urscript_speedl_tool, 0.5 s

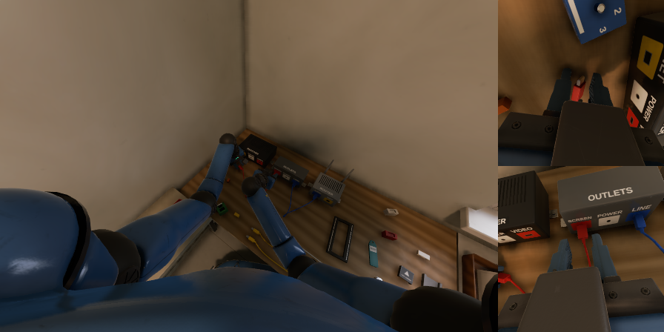R 112 686 446, 46 61 64, 81 0 -59, 31. L -58 769 566, 17 98 12, 80 -21 56, 28. Base. Camera 789, 0 81 59, 100 0 0

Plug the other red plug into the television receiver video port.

speedl(in_tool([0.000, 0.000, 0.000, 0.00, 0.00, 0.00]), a=5) # right
rq_move(171) # right
speedl(in_tool([-0.001, 0.000, 0.002, 0.00, 0.00, -0.02]), a=5) # left
rq_move(255) # left
set_base([0.000, 0.000, 0.000])
